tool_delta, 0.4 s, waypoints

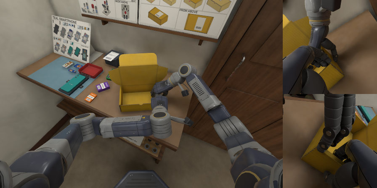R 107 563 433, -1 100 7, -100 -1 -6, 4, tips 15 39 122, 20 57 125, 4 58 124, -13 59 121, -27 88 110. L 104 516 332, 4 95 30, -14 30 -94, 79, tips 15 2 124, 20 -92 126, 4 -91 128, -12 -96 121, -27 -93 108. Base. Head 0 50. Camera 586, 0 77 64, 100 0 0

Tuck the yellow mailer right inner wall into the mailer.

R501499502500500500496t504521490i500484494m500493498r500498499l500502499 L442506445486505517499t500500500i500497499m501503498r500500500l499497498 B500500500
